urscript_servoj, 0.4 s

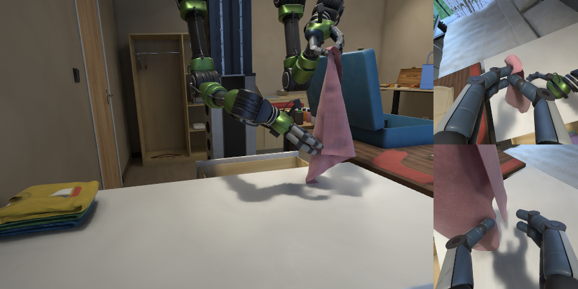R joints -4 9 78 65 -90 20, 581 -6 945, 53 64 -56, 76 -64 0, 36, tips 0 -27 145, 12 26 147, -12 26 147. L joints -10 7 133 38 -104 70, 553 64 1204, 78 -16 -61, -42 -85 -31, 0, tips 0 11 144, 12 1 146, -12 0 145. Torso joints 748. Base. Camera 1226 -517 1149, -92 30 -24, 32 95 -4
servoj([-0.0634, 0.1533, 1.3651, 1.1295, -1.5732, 0.3493]) # right
rq_move(183) # right
set_thumb([0.000, -0.027, 0.145]) # right
set_index([0.012, 0.026, 0.147]) # right
set_middle([-0.012, 0.026, 0.147]) # right
servoj([-0.1832, 0.1302, 2.3232, 0.6638, -1.8100, 1.2214]) # left
rq_move(255) # left
set_thumb([0.000, 0.011, 0.144]) # left
set_index([0.012, 0.001, 0.146]) # left
set_middle([-0.012, 0.000, 0.145]) # left
set_torso([0.748])
set_base([0.000, 0.000, 0.0000])

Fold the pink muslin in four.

servoj([-0.0979, 0.1972, 1.2935, 1.1323, -1.5288, 0.3381]) # right
servoj([-0.1834, 0.1295, 2.3246, 0.6641, -1.8104, 1.2215]) # left
rq_move(254) # left
set_thumb([0.000, -0.011, 0.133]) # left
set_index([0.012, 0.018, 0.136]) # left
set_middle([-0.012, 0.014, 0.137]) # left
